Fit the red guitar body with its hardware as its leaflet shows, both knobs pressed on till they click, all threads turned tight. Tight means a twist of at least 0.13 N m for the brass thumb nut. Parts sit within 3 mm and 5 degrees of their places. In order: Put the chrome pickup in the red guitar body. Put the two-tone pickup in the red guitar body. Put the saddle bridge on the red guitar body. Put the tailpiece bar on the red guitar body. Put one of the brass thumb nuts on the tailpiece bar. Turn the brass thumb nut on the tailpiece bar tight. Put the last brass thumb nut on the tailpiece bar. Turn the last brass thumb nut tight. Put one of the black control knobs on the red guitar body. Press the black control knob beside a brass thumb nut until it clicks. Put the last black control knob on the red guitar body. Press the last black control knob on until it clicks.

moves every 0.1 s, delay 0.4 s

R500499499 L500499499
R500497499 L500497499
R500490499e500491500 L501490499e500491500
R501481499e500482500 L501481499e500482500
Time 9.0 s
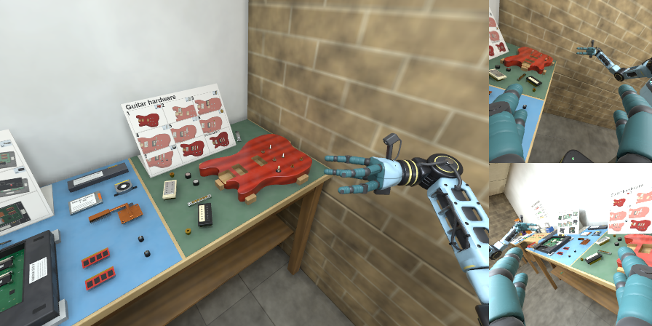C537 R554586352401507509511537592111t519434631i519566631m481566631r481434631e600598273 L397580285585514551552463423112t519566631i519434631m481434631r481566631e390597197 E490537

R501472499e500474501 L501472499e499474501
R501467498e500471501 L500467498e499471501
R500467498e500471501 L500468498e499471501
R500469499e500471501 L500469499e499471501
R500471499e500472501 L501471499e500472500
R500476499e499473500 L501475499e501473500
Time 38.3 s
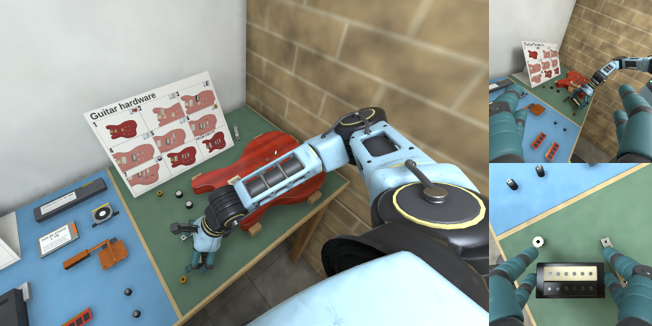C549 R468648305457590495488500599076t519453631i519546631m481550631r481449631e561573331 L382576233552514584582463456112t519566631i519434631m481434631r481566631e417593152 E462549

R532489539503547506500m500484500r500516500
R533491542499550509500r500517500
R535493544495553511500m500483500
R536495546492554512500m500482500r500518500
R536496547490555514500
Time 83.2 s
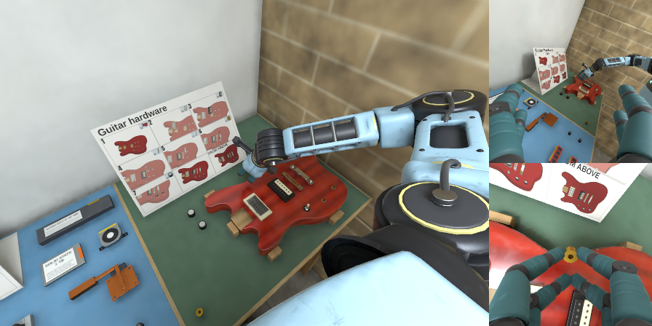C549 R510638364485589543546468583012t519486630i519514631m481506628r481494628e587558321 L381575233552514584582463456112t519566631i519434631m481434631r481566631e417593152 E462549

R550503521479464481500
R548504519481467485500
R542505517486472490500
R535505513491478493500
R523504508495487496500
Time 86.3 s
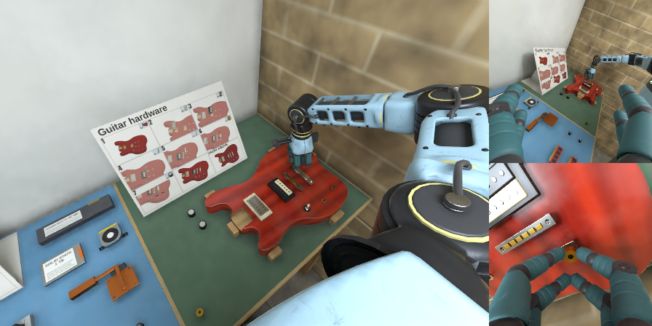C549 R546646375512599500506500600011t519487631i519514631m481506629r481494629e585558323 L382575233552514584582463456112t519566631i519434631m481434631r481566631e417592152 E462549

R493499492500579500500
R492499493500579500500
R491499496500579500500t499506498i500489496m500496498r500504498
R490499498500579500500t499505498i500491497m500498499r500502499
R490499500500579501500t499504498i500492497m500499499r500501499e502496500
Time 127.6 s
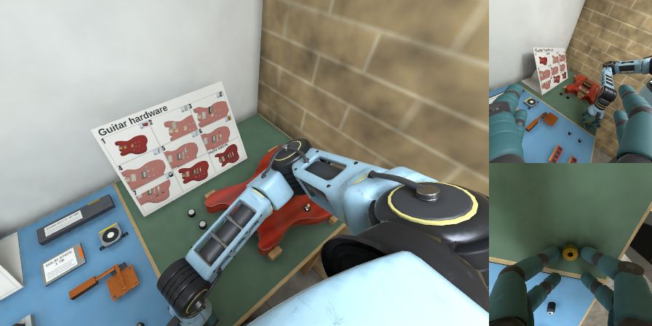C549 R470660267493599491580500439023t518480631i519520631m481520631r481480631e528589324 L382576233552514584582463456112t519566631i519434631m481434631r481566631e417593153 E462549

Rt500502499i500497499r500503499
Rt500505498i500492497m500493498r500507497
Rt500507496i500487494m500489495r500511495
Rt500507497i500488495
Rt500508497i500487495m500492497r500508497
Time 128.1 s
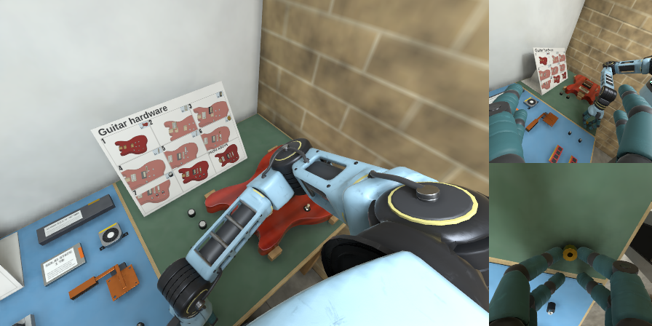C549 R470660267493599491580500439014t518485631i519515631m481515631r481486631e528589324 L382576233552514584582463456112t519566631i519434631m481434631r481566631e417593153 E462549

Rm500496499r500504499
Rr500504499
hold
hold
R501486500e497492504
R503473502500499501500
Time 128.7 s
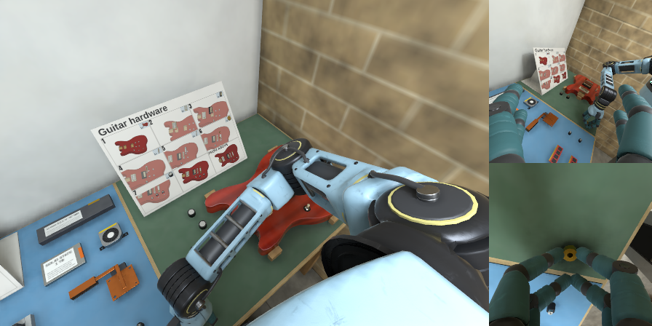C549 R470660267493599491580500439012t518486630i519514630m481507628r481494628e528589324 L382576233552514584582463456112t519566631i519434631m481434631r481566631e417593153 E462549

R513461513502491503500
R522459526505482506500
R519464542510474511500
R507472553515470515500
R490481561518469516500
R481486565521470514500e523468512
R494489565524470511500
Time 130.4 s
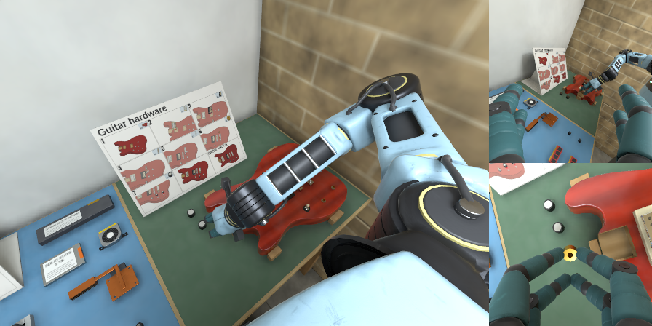C549 R489639321470591528588515546011t518486630i519514630m481507628r481494628e572557330 L381575233552514584582463456112t519566631i519434631m481434631r481566631e416593152 E462549

R562498550512463473500
R564499537508462472500
R565499521503462472500
R564500503496462472500
R561501493489462473500
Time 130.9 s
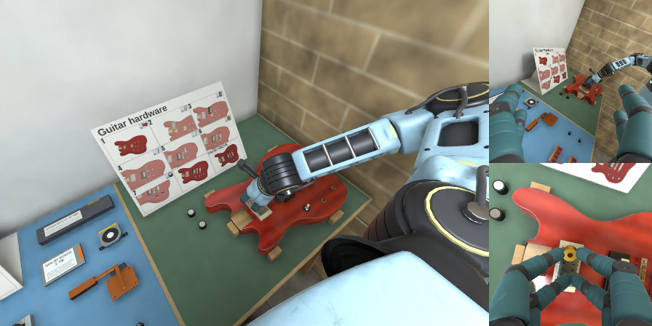C549 R512638342484591538554476581011t518486630i519514630m481507628r481494628e592556317 L381575233552514584582463456112t519566631i519434631m481434631r481566631e416593152 E462549

R557502499482462476500
R552503512478463479500
R547504528478466485500
R541505536481470489500
R534506536487476493500
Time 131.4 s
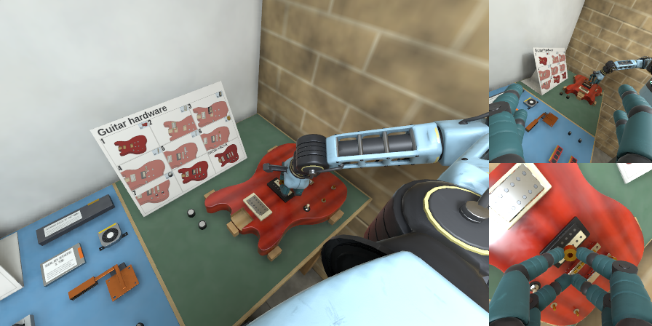C549 R538638348499595532495468595011t518486630i519514630m481507628r481494628e602554303 L381575234552514584582463456112t519566631i519434631m481434631r481566631e416593153 E462549

R527505530492482496500
R518503519496489498500
hold
R504500502500498499500
hold
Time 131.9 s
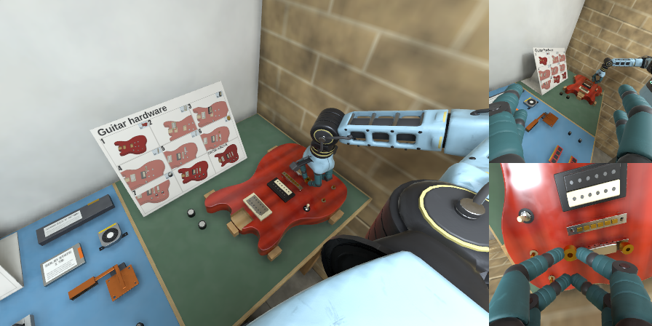C549 R555640358509599508452497588011t518486630i519514630m481507628r481494628e600553306 L381575233552514584582463456112t519566631i519434631m481434631r481566631e416592152 E462549

hold
hold
hold
hold
R500499498
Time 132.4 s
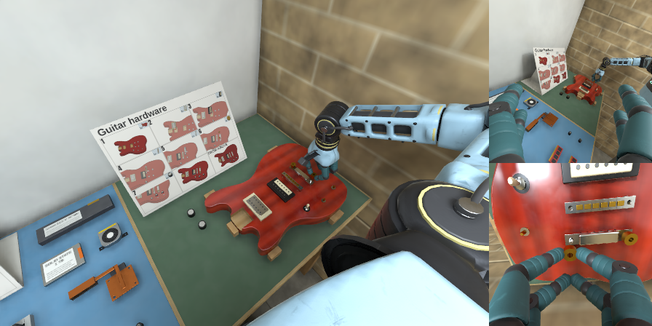C549 R559641362510599506446500584011t518486630i519514630m481507628r481494628e600553307 L381575233552514584582463456112t519566631i519434631m481434631r481566631e416592152 E462549

hold
hold
R500500499
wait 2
R500502500
R499505500
R499506500
R500507500
R500507500
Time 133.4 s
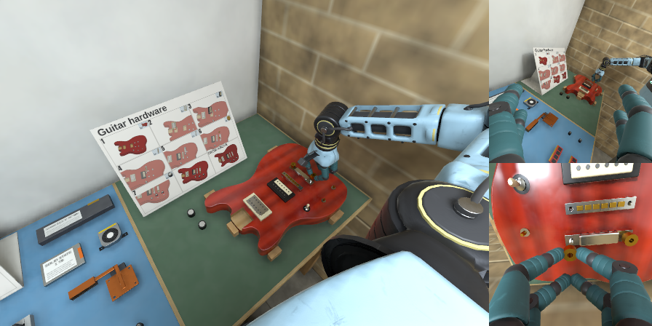C549 R559641362510599507446500584011t518486630i519514630m481507628r481494628e600553307 L381575233552514584582463456112t519566631i519434631m481434631r481566631e416592152 E462549

R500507499
R500508499
R501508499
R501506499
hold
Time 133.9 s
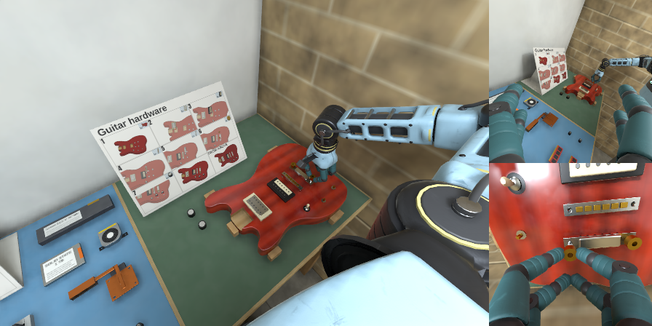C549 R558644362510599506446500584011t518486630i519514630m481507628r481494628e599554309 L381575233552514584582463456112t519566631i519434631m481434631r481566631e416592152 E462549

hold
hold
R502500496500524500500
R503500492500548500500
R503500489500568500500
R501500488500576500500
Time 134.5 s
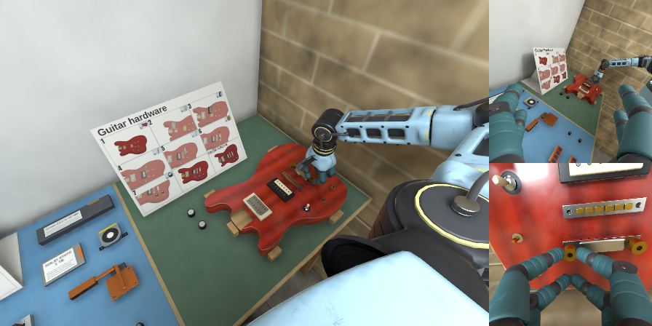C549 R558646362510599507446500584012t518486630i519514630m481507628r481494628e598554310 L381575234552514584582463456112t519566631i519434631m481434631r481566631e416593152 E462549

R499500488500578500500
R497500488500578500500
R494499490499578500500
R492499491499578500500e500503500 Le501500500
R491499493499578500500
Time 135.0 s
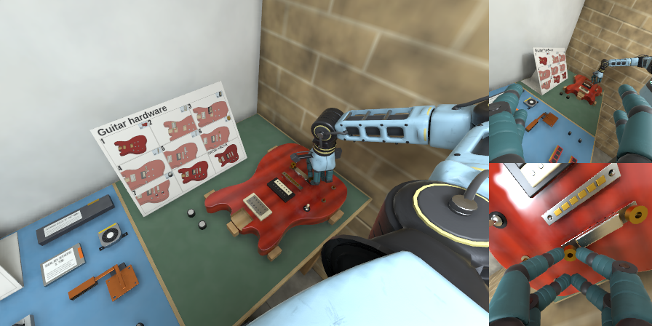C549 R559646359512599499514500599011t518486630i519514630m481507628r481494628e597554310 L381575233552514584582463456112t519566631i519434631m481434631r481566631e416592152 E462549

R490499495500578500500
R489499497500578500500
R489499499500578500500
R490499502500578500500
R491499506500578500500
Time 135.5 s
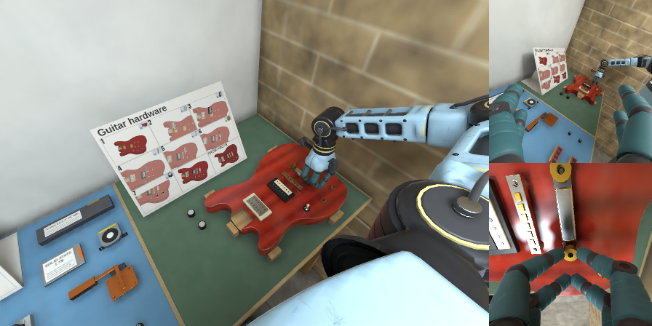C549 R556646356504599489594500534011t518486630i519514631m481507628r481494628e597555310 L381575233552514584582463456112t519566631i519434631m481434631r481566631e416593152 E462549

R493500510500579500500
R494500510500579500500e503501494
R497500510500579500500e504502494
R499500511500578500500t501506498i499486494e504502494
R502500510500578500500e503501495
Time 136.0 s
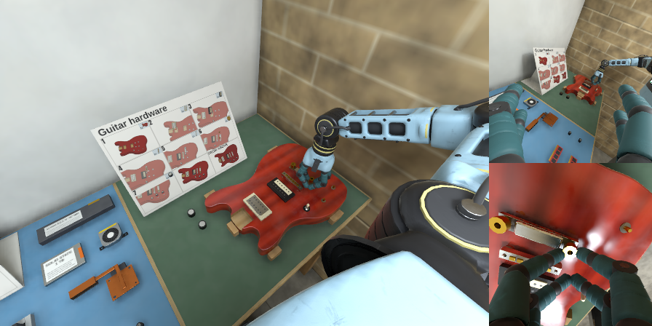C549 R552646356492599491575500434011t518486630i519514631m481507628r481494628e598554310 L381576234552514584582463456112t519566631i519434631m481434631r481566631e417593153 E462549

R504500510500578500500e503500496
R507499509501578500500e502500497
R509499507501578500500e501500498
R510499505500579500500e500500500
R512499503500579500500e499501501
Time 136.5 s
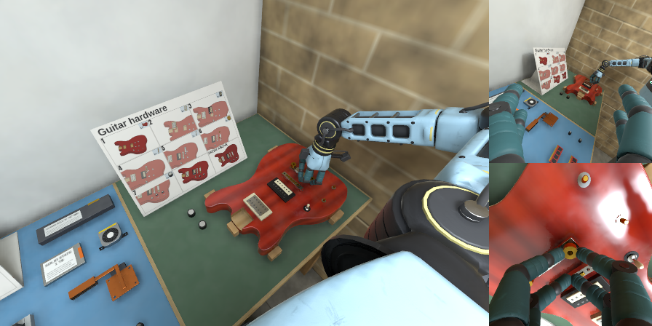C549 R550646361488599502476500403012t518486630i519514630m481507628r481494628e600555308 L381575233552514584582463456112t519566631i519434631m481434631r481566631e417593152 E462549

R512500500500579500500
R512499498500574500500
R509499497500554500500
R505499497500531500500
hold
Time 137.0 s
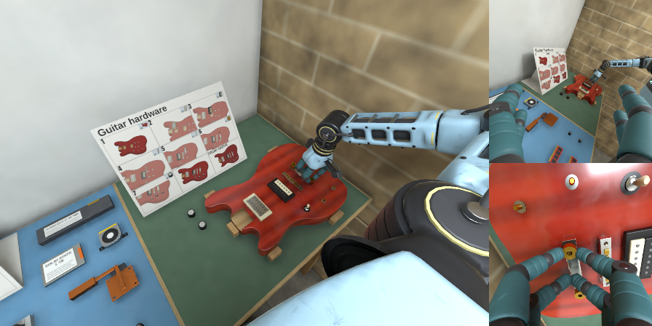C549 R553646364497599512403500476012t519485631i519513630m481507628r481494628e600555307 L381575233552514584582463456112t519566631i519434631m481434631r481566631e417593152 E462549

hold
hold
hold
Rt500504499i500494498m500498499r500502499
R500499498500496499500t500501500i500501500m500501500r500501500
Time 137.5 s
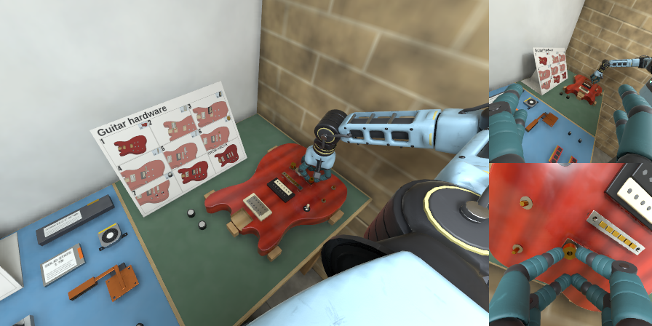C549 R556646364504599512406499534011t519485631i519513630m481507628r481494628e599555308 L381575233552514584582463456112t519566631i519434631m481434631r481566631e416593152 E462549

R497499498500476499500t500498500i500502500m500502500r500498500
R493499498500452499500t500496500i500504500m500504500r500496500
R490499498500433500500i500502500
R490499497500424500500t500498500m500502500
R491499495500422500500i500501500m500505501r500494501e501501496
R492500493500422500500i500501500m500506502r500493502e501502498
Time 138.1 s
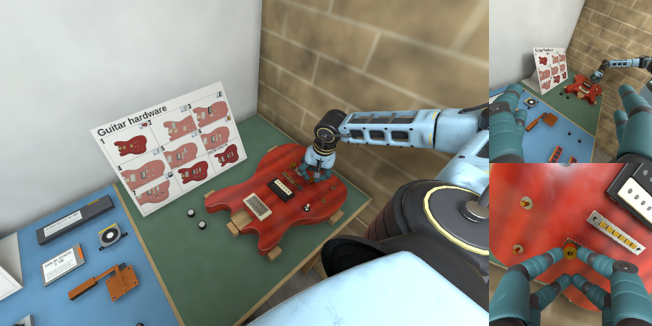C549 R556646364503599512403500523015t518484631i519516631m481509628r481493628e599554308 L381575233552514584582463456112t519566631i519434631m481434631r481566631e416593152 E462549

R493500492500421500500i500502500m500506502r500493502e500502500
R495500490500421500500m500505502r500494502e499501501
R497499489500421500500
R499499488500421501500
R501499488500421501500
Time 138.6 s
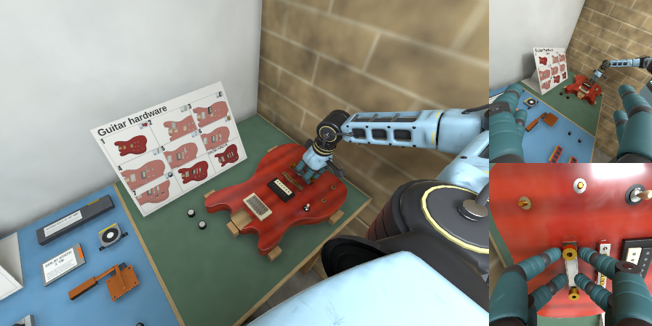C549 R551646363492599508430500428020t518481631i519518631m481515629r481486629e600555307 L381575233552514584582463456112t519566631i519434631m481434631r481566631e416593152 E462549

R504500489500421500500m500501500
R506500490500421500500
R508500491500421500500
R509499493500421500500
R511500495500421500500
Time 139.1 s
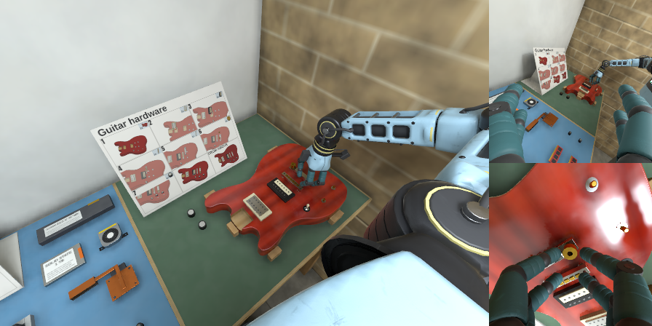C549 R550646358489599496531500405021t518481631i519519631m481518631r481481631e599555308 L381576233552514584582463456112t519566631i519434631m481434631r481566631e416593152 E462549

R511499498500421500500
R512500500500421500500
R511499503500422500500
R510500504500422500500
R509499506500422500500e499502499
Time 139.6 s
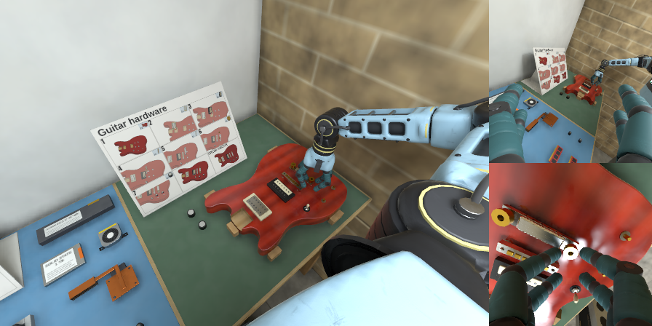C549 R554646355498599488599500484021t518481631i519519631m481519631r481481631e598554310 L381576233552514584582463456112t519566631i519434631m481434631r481566631e416593152 E462549

R507500507500421499500e500502498
R505499509500421499500e501502497
R503499510500421500500e501502497
R500499511500421500500
R498500510500425500500
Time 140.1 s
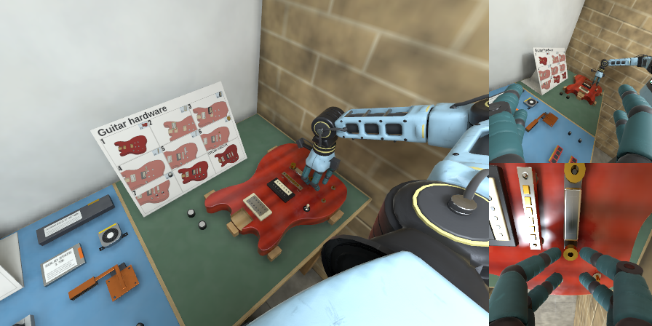C549 R558646357509599493560500580021t518481631i519519631m481519631r481481631e597554311 L381575233552514584582463456112t519566631i519434631m481434631r481566631e416593152 E462549

R498500507500446500500
R499500503500469500500
hold
hold
hold
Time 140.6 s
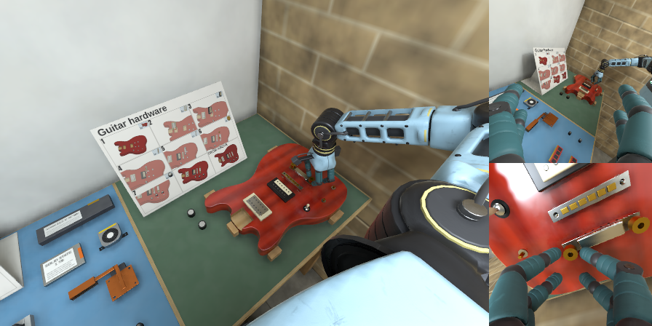C549 R558646362511599505459500591021t518481631i519519631m481519631r481481631e598554310 L381575233552514584582463456112t519566631i519434631m481434631r481566631e416593152 E462549

Ri500500501
Rt500504500i500496500m500496500r500504500
R501499500
R502499498500513500500t500504500i500495500m500496500r500504500
R503499495500536500500i500498500m500498500r500502500
R503499491500559500500t500503499i500496499m500496499r500504499
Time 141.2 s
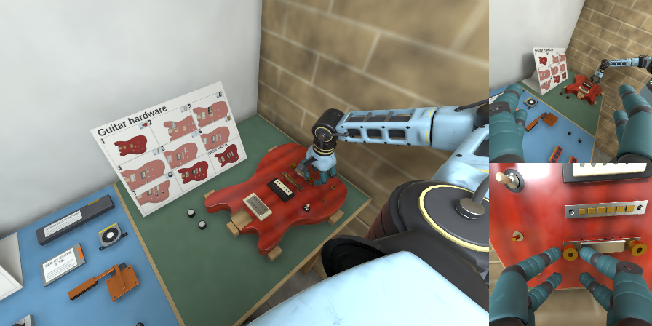C549 R558646362510599507443500582021t518481631i519519631m481519631r481481631e598554309 L381575233552514584582463456112t519566631i519434631m481434631r481566631e416593152 E462549

R502499489500572500500t500506498i500491497m500492497r500508497
R500500488500577500500t500508497i500488495m500489495r500511495
R498500488500578499500r500509496
R495499489500579499500t500508497i500487495m500493497r500507497
R494499490500579500500m500495499r500504499
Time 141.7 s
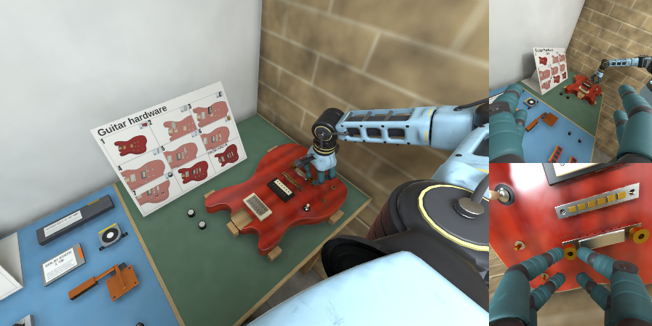C549 R559646361511599502480500598014t518485631i519515631m481514631r481487630e598554310 L381575233552514584582463456112t519566631i519434631m481434631r481566631e416593152 E462549

R492499492500579500500
R491499494500579500500e501502497
R490499496500579500500e501502497
R489499499500579500500e502502496
R489499501500578500500e502501494
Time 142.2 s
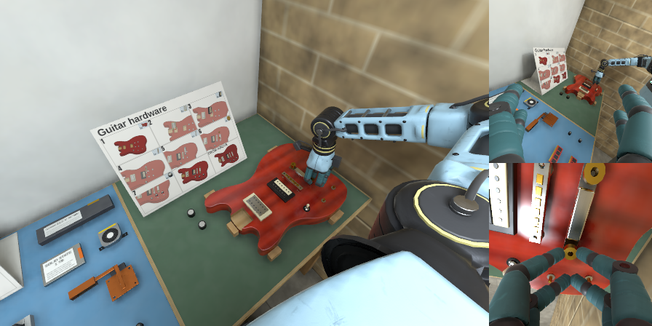C549 R557646356508599491577500564012t518486630i519514631m481506628r481494628e597554311 L381575233552514584582463456112t519566631i519434631m481434631r481566631e416593152 E462549

R490499503500578500500
R492499506501578500500
R493499507501579500500
R495499509501579500500
R497499510500579500500
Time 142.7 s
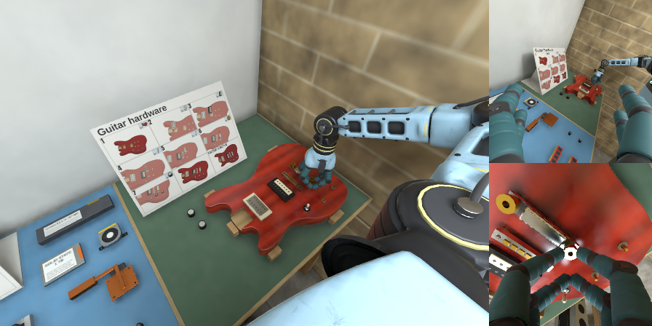C549 R553646356496599489592500462012t518486630i519514631m481506628r481493628e598554310 L381575233552514584582463456112t519566631i519434631m481434631r481566631e416592152 E462549

R500499510500579501500
R502499510500579501500e502502494
R504499509500579500500
R506499508500579500500
R508499507500579500500
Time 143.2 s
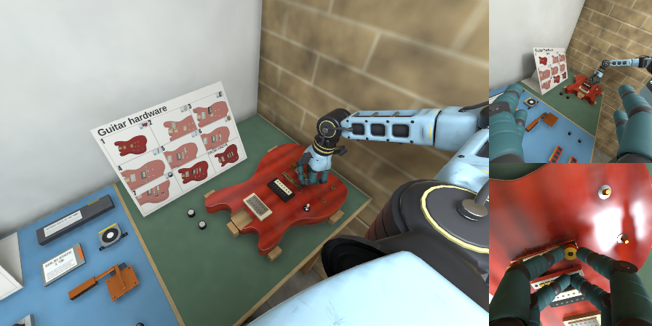C549 R550646359488599499509500400012t518486630i519514631m481506628r481493628e599554308 L381575233552514584582463456112t519566631i519434631m481434631r481566631e416593152 E462549

R510499505501579500500
R511499503501579500500
R511499500501579500500
R510499499500566500500
R506499498500543500500
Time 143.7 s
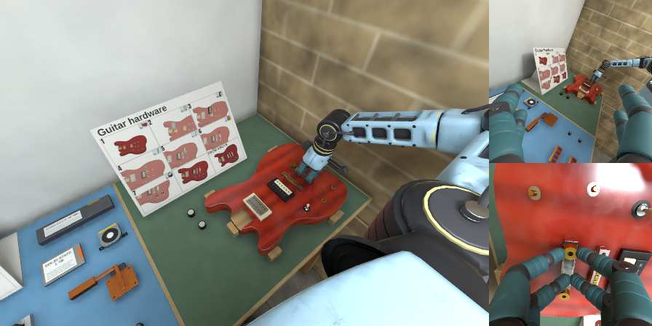C549 R552646363494599510416500446012t518486630i519514631m481506628r481493628e600554307 L381575233552514584582463456112t519566631i519434631m481434631r481566631e416593152 E462549

R503499499
hold
hold
hold
Rt500506498i500490496m500497498
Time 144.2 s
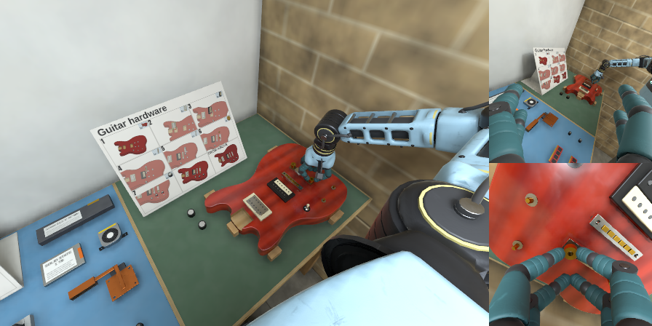C549 R556646364504599512405500531012t518486630i519514631m481506628r481493628e599554308 L381575233552514584582463456112t519566631i519434631m481434631r481566631e416593152 E462549

R500498499500496501500t500502500i500497499m500499500r500501500
R497498499500476501500t500499500i500501500m500501500r500499500e502502496
R493499500500452501500t500497500i500503500m500503500r500497500
R491499499500433500500t500496500i500504500m500504500r500496500
R490499497500425500500
R491499495501422500500i500501500
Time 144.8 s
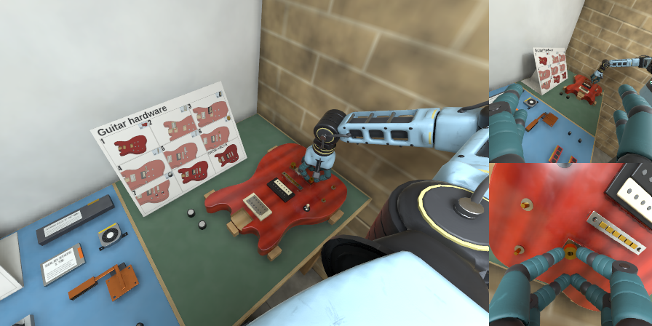C549 R556646364504599512405500532013t518485631i519515631m481507628r481493628e599554308 L381575233552514584582463456112t519566631i519434631m481434631r481566631e416593152 E462549

R491500493501422500500i500501500m500506501r500495501e500501498
R493500491501421500500m500507502r500494502e499502499
R494500490500421500500m500507502r500494502e499503501
R497499489500421500500r500495502
R499499488500421500500m500503501
